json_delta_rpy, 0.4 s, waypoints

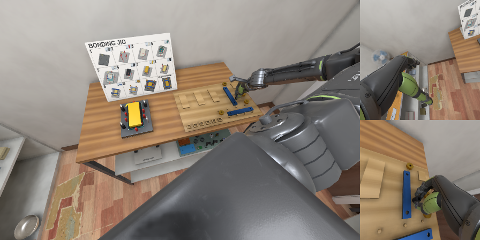R 311 -631 34, 0 0 -100, 65 -76 0, 12, tips 15 32 124, 24 58 125, 7 59 125, -10 40 66, -21 39 59. L 401 369 478, 0 0 -100, -100 0 0, 96, tips 15 12 123, 21 -106 124, 4 -106 125, -13 -107 122, -28 -104 102. Base. Head -37 56. Camera 77 -43 582, 45 -33 -83, -60 -80 0

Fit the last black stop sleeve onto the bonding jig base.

{"right": {"position": {"x": 5.4, "y": 17.9, "z": 29.1}, "grip": 0.00, "thumb": {"thumb_x": 1.2, "thumb_y": 8.9, "thumb_z": -2.2}, "index": {"index_x": -0.9, "index_y": -5.4, "index_z": -2.0}, "middle": {"middle_x": -0.9, "middle_y": -5.0, "middle_z": -1.5}, "ring": {"ring_x": 0.0, "ring_y": 0.0, "ring_z": -4.6}, "little": {"little_x": 0.4, "little_y": 0.6, "little_z": -4.2}}, "left": {"position": {"x": 0.2, "y": -0.4, "z": 0.1}, "rotation": {"roll": -0.1, "pitch": 0.0, "yaw": 0.0}}}
